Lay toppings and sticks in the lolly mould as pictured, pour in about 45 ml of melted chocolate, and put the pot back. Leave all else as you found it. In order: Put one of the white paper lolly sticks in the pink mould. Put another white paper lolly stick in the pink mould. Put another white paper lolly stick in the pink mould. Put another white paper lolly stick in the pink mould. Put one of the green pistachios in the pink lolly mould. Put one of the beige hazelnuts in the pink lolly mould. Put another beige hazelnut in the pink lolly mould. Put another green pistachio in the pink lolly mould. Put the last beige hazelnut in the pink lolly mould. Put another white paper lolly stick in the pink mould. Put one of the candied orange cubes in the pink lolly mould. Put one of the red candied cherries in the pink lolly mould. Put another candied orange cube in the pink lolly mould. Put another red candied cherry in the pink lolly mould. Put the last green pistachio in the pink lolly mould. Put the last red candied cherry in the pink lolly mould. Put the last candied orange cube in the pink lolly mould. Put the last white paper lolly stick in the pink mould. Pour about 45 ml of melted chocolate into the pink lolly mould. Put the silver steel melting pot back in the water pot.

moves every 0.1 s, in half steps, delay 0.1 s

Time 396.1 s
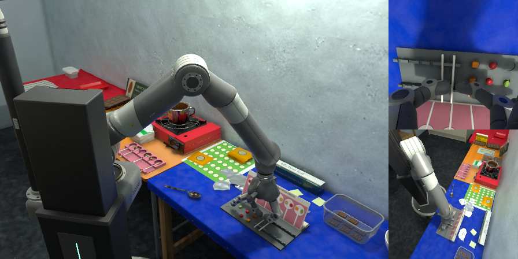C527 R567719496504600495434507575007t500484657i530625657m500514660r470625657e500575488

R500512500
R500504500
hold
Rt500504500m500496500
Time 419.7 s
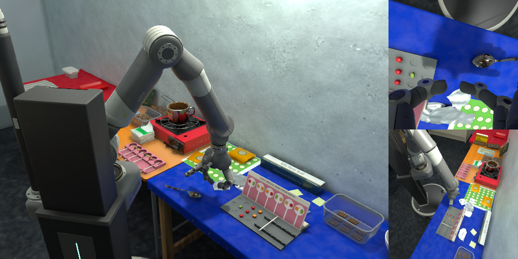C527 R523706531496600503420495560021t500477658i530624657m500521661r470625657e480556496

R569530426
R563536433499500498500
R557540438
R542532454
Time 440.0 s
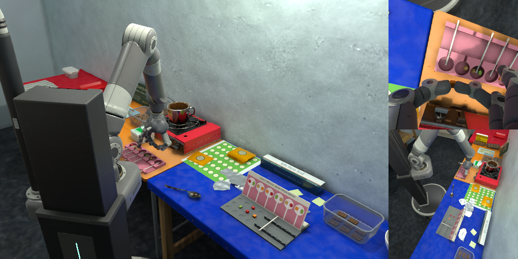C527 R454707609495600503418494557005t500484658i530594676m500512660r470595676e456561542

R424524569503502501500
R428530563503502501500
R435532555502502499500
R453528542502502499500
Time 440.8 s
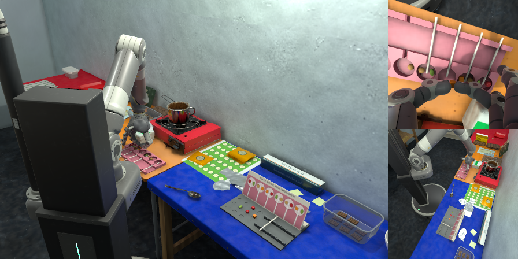C527 R431716629495600504420494559005t500484658i530594676m500512660r470595676e444574561

hold
hold
R502512499
R502524499
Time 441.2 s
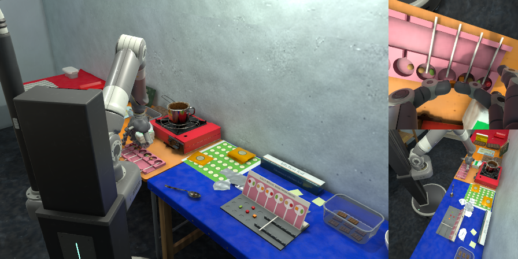C527 R432716629495600504419493559005t500484658i530594676m500512660r470595676e444574560

R500526500
R500522500
R500512500
Rt500505497m500494497
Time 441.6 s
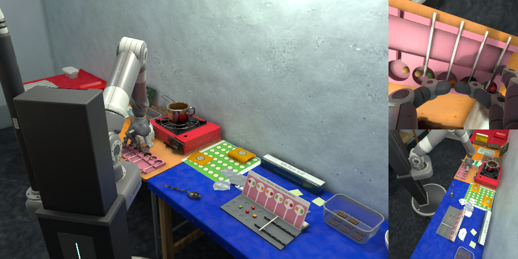C527 R432721629494600505419493559005t500484658i530594676m500512660r470596676e444577563

Rt500502499m500498499
R499504498497502499500t500499500m500501500r500499500
Rt500497500m500502500
Rt500496500m500504500
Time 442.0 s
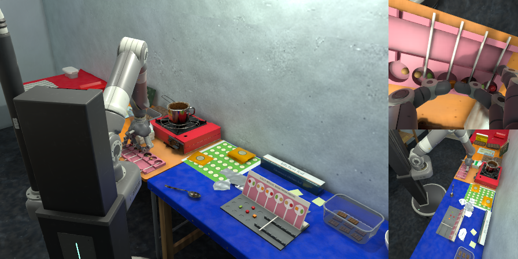C527 R432721629494600505420492559006t500484658i530594676m500512660r470596676e445577562

Rt500495500m500505500r500499501
Ri500515492m500506500r500507496
Ri500517491r500515492
Ri500517490r500528482
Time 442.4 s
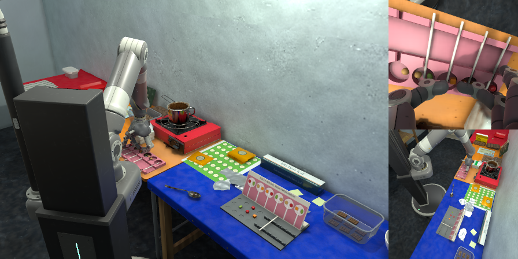C527 R432721629494600505420492559016t500479658i530602673m500518660r470599674e445577562

Ri500516489r500524483
Ri500513490r500513489
Ri500510492r500503497
Rr500504497
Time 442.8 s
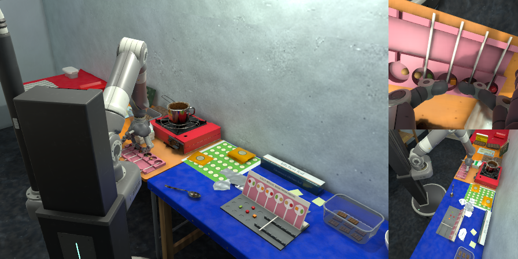C527 R432722629494600504420493560018t500478657i530621660m500519660r470622660e444577563

hold
Ri500501499r500503497
R500496500
R504482498
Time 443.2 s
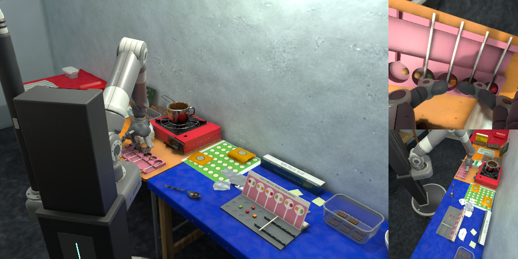C527 R432722629494600504420493560018t500478658i530624657m500519660r470625657e444577563

R509464491t500498500m500502500
R530456470500496500500e509462463
R551456449500494500500
R565458436500494500500
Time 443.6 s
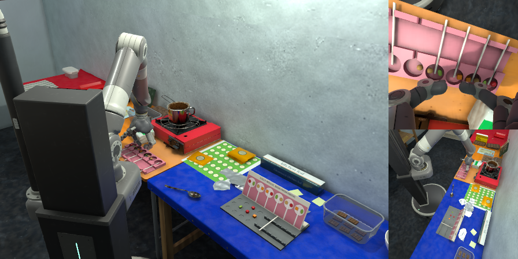C527 R436714624495600504419493558021t500477658i530624657m500521660r470625657e445572558

R573462430498496501500
R576472427498494501500
R577482424497490499500
R579490423497490499500
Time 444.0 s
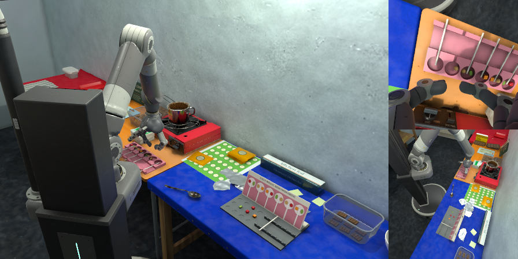C527 R453706609494600504416493554022t500476658i530624657m500521660r470625657e453562545

R580496425499490498500
R579500423499488498500
R579500423497488499500
R579500423497490499500
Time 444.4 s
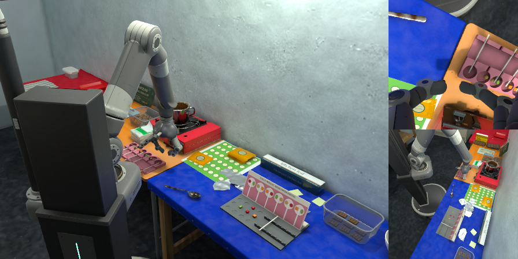C527 R470706592495600504411494546022t500476658i530624657m500521660r470625657e460557533

R579500423499492498500
R579500423499492498500
R580500425498490501500
R579500423498490501500
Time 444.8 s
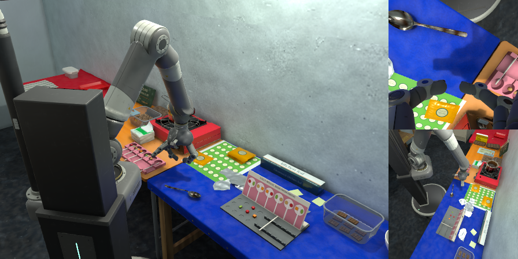C527 R488706575495600503408494539022t500476658i530624657m500521660r470625657e467556522

R579500423499490498500
R579500423499490498500
R579500423499490498500
R579500423499490498500
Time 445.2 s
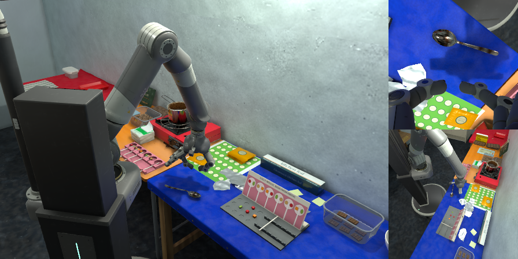C527 R505706557495600502405494531022t500476658i530624657m500521660r470625657e475556511

R577500424497492499500
R579500423497490499500
R579502423499490498500
R578506426499490498500
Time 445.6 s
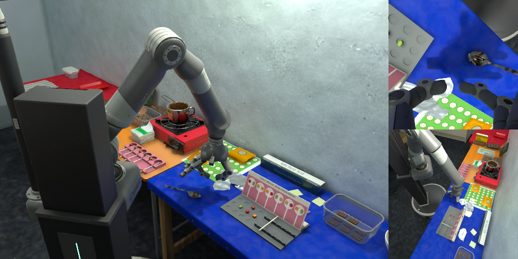C527 R521706542495600501403495525022t500476658i530624657m500521660r470625657e481558500

R578514426499488498500
R578522426499490498500
R575530425499494498500
R570538432499496498500
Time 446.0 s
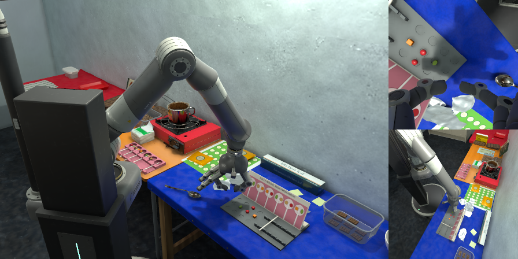C527 R540709523495600501401495516022t500476658i530624657m500521660r470625657e489563491

R563542437499496498500
R547534454
R530522470499498498500
R514510487
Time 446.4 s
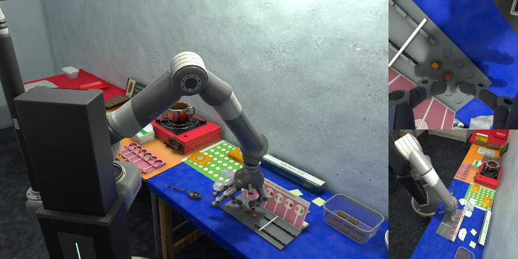C527 R552718511495600501401495513022t500476658i530624657m500521660r470625657e498572484

hold
R500498500
R500498500
R500502500
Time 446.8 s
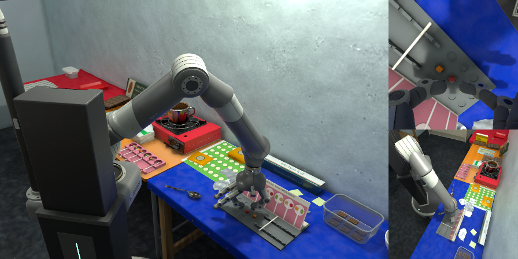C527 R554718510496600500401496513022t500476658i530624657m500521660r470625657e499573484

R501514502
R501526502
R501528502
R500524500502500499500
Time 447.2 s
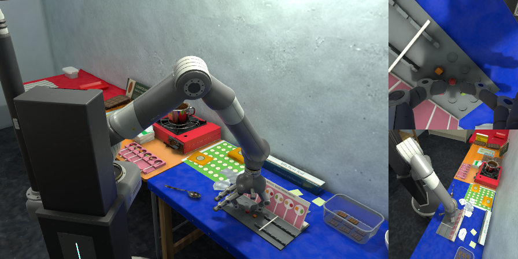C527 R554722510496600500401496513022t500476658i530624657m500521660r470625657e500575484

R500512500
hold
hold
Rt500506500m500495500
hold
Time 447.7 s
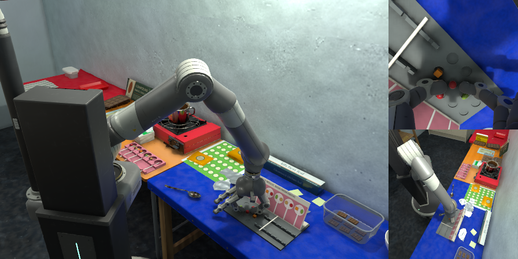C527 R554724510496600501401496513022t500476658i530624657m500521660r470625657e502577484

Rm500495500
Rt500504500m500495500
Rm500495500
Rt500503500m500495500
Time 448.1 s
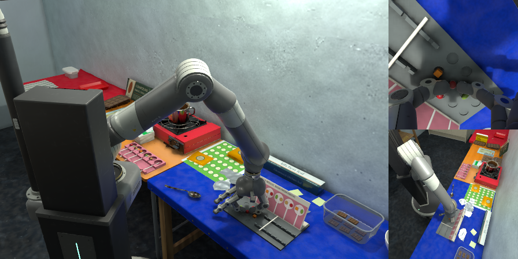C527 R554724510496600501401496513011t500482658i530624657m500516660r470625657e502577484

Rt500499499m500499499
Rt500500499i500496504m500498498r500495504
Ri500493506r500493506
Rt500502499m500497499r500493506
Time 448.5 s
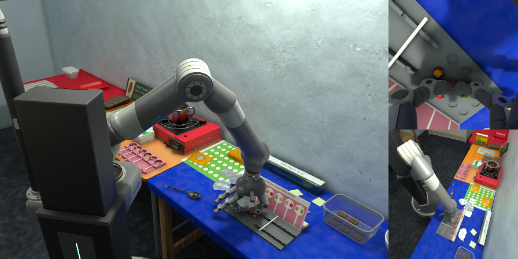C527 R554724510496600501401496513009t500482658i530624658m500514660r470624658e502577484

R500496500i500497503r500494505
R500490500i500497502r500495504
R500480500i500497502
R500472500r500497502
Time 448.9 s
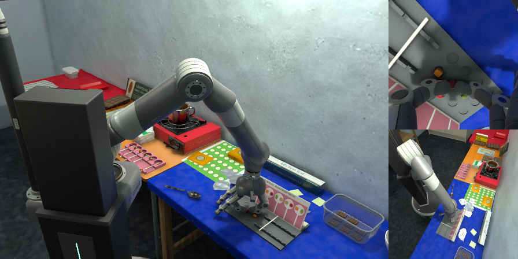C527 R554723510496600501401496513007t500482657i530618663m500513660r470616664e501576484

R498470501i500497502
R497476499
R500482500
hold
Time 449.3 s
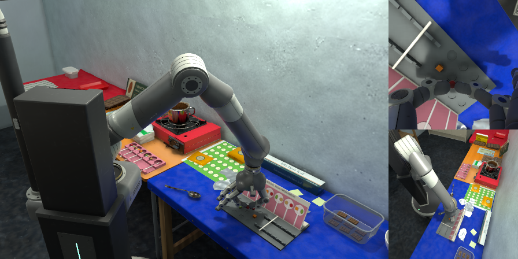C527 R554717510497600501401497513007t500483658i530614665m500513660r470613666e498573483

hold
hold
R487492510
R473482524500502500500
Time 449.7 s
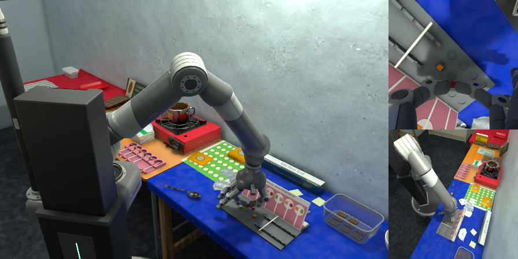C527 R554716510496600501401496513007t500483658i530613666m500513660r470613666e498572483

R458472542500504500500
R442468556500504500500
R435468564498504501500
R430470568498506501500
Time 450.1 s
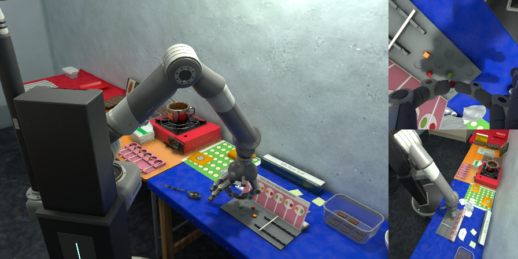C527 R545711519497600501401497515007t500483658i530613666m500513660r470613666e492566488

R428478572501508502500
R427486570501510502500
R427492570501510502500
R426496572501512502500
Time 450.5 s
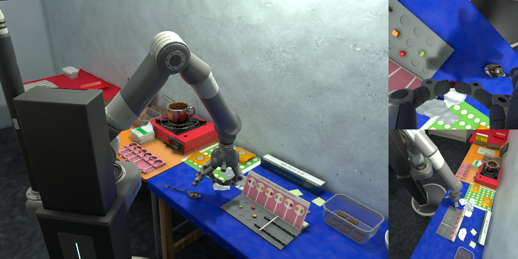C527 R529706534497600501402497521007t500483657i530613666m500513660r470613666e483559496

R426498572501512502500
R426500572501510502500
R426500572501508502500
R425500571501508502500
